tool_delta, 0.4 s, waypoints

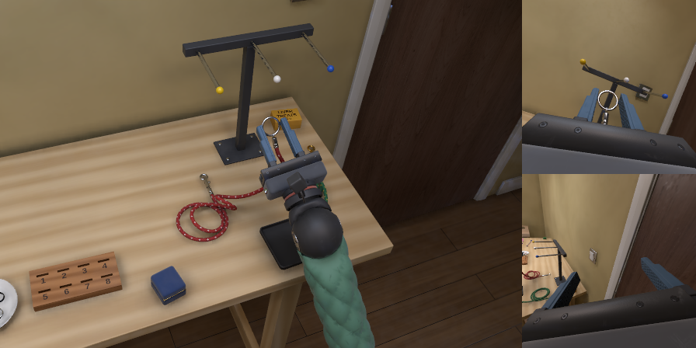R 596 465 1144, -95 7 30, 24 -43 87, 110. L 89 708 765, -40 -36 84, 92 -17 36, 37. Camera 1838, 7 73 67, 100 -9 0

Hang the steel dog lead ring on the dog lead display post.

R500500500500500500500 L529543544507535504465
